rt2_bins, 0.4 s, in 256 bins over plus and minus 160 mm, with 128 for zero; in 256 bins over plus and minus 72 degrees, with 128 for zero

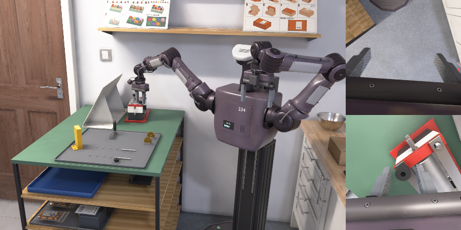R 51 -760 142, 0 1 -100, 11 -99 -1, 42. L 259 165 384, 0 0 -100, 0 100 0, 110. Base. Camera 1474 808 779, -70 -63 -33, -67 74 2

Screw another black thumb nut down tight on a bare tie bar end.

0 128 128 128 128 128 128 244 128 128 128 128 128 128 0 128 128 128
